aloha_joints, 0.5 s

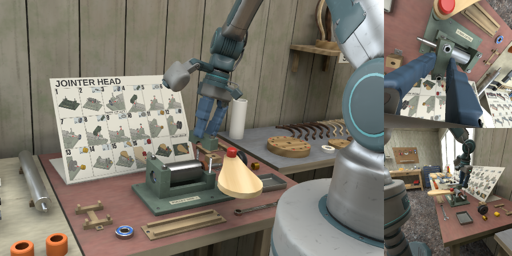R joints 11 41 99 20 47 -34, 583 -46 962, -3 26 -96, -13 96 27, 27. Torso joints 256. Base. Camera -233 518 1283, 80 -52 -30, -53 -85 8
[0.196, 0.713, 1.726, 0.355, 0.816, -0.586, 0.30, 0.256, 0.000, 0.000, 0.000]

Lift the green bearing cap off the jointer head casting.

[0.164, 0.771, 1.602, 0.274, 0.930, -0.777, 0.11, 0.257, 0.000, 0.000, 0.000]
